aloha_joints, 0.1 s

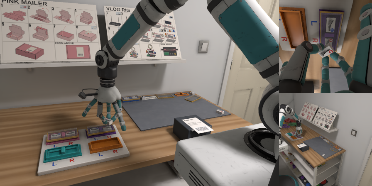R joints -32 35 98 0 48 83, 536 297 81, 0 0 -100, 62 -78 0, 23, tips 0 -18 147, 102 -34 138, 11 16 147, -11 16 147, -102 -33 138. Torso joints 701. Base. Camera -149 446 453, 87 -36 -34, -37 -93 4
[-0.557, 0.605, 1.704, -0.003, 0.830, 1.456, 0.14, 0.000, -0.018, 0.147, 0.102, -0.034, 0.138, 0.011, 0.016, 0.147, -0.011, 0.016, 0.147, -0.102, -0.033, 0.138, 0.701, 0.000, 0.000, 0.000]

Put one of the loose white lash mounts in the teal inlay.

[-0.669, 0.620, 1.677, 0.002, 0.843, 1.243, 0.05, 0.000, -0.015, 0.146, 0.102, -0.034, 0.138, 0.011, 0.014, 0.145, -0.010, 0.013, 0.145, -0.101, -0.033, 0.138, 0.701, 0.000, 0.000, 0.000]
